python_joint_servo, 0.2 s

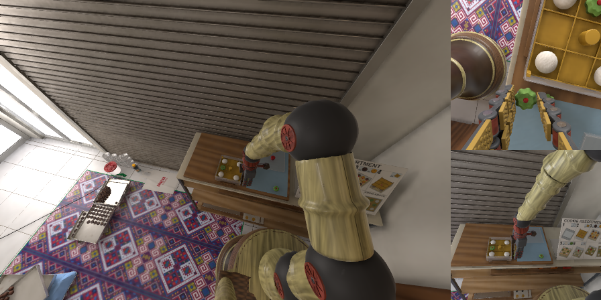R joints -20 7 42 108 -1 24 -80, 424 133 92, 0 0 -100, 98 18 0, 31. Torso joints 301. Base. Camera 35 183 945, 56 9 -83, 15 -99 -1
arm.servo_j([-0.348, 0.120, 0.740, 1.877, -0.011, 0.414, -1.396])
arm.gripper.move(0.031)
torso.move(0.301)
base.move(0.000, 0.000, 0.000)

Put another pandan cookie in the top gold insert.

arm.servo_j([-0.365, 0.115, 0.691, 1.845, -0.015, 0.506, -1.307])
arm.gripper.move(0.029)
